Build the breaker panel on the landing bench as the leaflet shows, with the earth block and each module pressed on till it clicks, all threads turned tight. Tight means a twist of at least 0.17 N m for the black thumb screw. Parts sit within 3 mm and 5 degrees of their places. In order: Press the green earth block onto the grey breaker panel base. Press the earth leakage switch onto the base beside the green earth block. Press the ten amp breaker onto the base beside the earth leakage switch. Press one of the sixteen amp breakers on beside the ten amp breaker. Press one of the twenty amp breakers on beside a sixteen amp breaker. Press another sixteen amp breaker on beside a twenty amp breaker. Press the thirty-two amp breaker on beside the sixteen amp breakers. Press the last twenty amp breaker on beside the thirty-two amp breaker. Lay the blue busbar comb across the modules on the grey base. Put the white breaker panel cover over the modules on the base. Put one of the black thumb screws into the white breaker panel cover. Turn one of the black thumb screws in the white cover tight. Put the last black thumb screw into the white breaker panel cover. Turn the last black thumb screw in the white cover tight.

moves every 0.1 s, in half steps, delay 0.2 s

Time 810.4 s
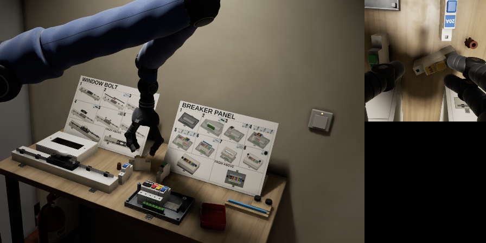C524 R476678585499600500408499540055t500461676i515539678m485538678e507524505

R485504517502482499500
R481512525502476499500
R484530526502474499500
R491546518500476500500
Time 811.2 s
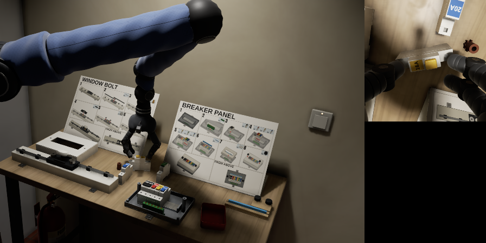C524 R472689592499600500401499517055t500461676i515539678m485538678e511537513

hold
R499498498
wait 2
Rt500504500i500496500m500496500
Rt500511500i500488500m500488500
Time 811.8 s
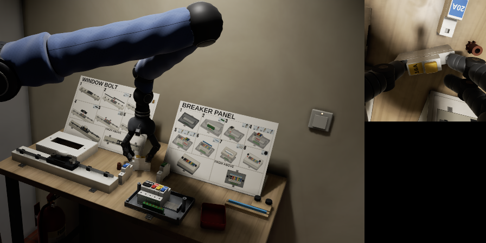C524 R472690592500600500401500517055t500461676i515539678m485538678e512539514

Rt500511500m500488500
Rt500507500i500493500m500494500
Rt500502499i500498499m500499499
Rt500507497i500494498m500497498
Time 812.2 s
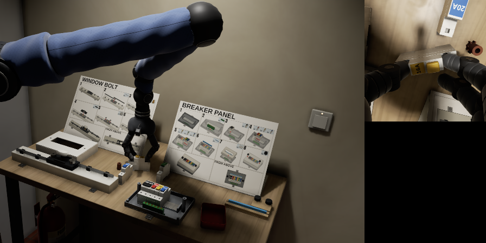C524 R472690592500600500401500517038t500469677i515531678m485527678e512539514

Rt500512496i500490497m500493497
hold
Rt500512497i500487497m500494499
Ri500486497
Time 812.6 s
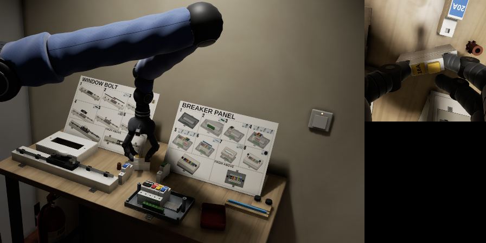C524 R472690592500600500401500517033t500471676i515532678m485522676e512539514

hold
Rt500511497i500485496m500498500
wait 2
R498492497
R499484498500498500500
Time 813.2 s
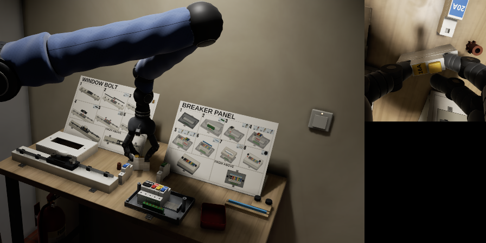C524 R472690592500600500401500517030t500472676i515532678m485517675e512539514

R503470498500496500500
R510458493500494500500
R521442488502490499500
R532434483502486499500
